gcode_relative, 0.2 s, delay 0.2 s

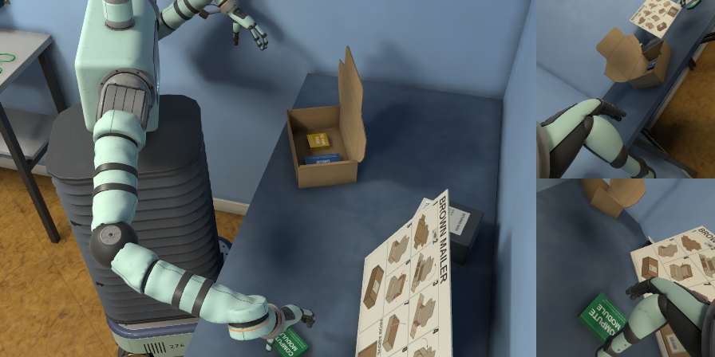R 336 -618 49, 0 0 -100, 85 52 0, 81, tips 13 -10 103, 18 89 104, 3 90 105. L 339 332 151, 11 -8 -99, -81 58 -13, 81, tips 13 10 103, 18 -88 105, 4 -89 106. Base. Camera 276 -1290 1173, 4 71 -70, 99 -10 -4

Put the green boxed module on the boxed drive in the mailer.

T1 G91 G1 X0.3 Y0.8 Z-4.9
T1 M100 (thumb) 0.1 2.1 0.5
T1 M100 (index) 0.0 -3.6 0.3
T1 M100 (middle) 0.0 -2.6 0.0
